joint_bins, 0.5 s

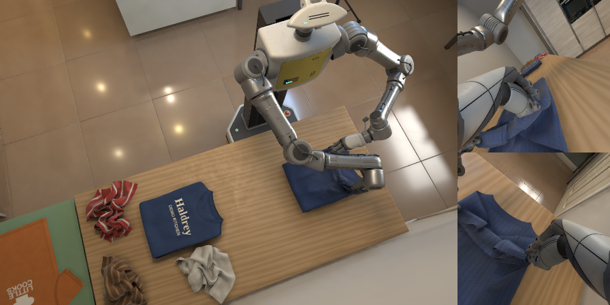R joints 74 4 -72 60 75 -74 -22, 638 125 878, -1 -45 -89, 0 89 -45, 0, tips 18 46 133, 27 54 136, 6 50 135, -11 51 132. L joints 15 54 -35 124 100 -49 -55, 427 127 877, 0 -45 -89, 1 89 -45, 0, tips 17 -43 135, 26 -59 136, 6 -59 135, -11 -53 132. Torso joints 782. Base. Camera 780 -573 2459, -31 11 -94, 34 94 0

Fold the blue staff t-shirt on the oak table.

128 119 125 114 126 130 124 1 128 128 128 128 128 128 128 128 128 128 128 128 123 125 130 119 138 126 112 0 128 128 128 128 128 128 128 128 128 128 128 128 128 128 128 128
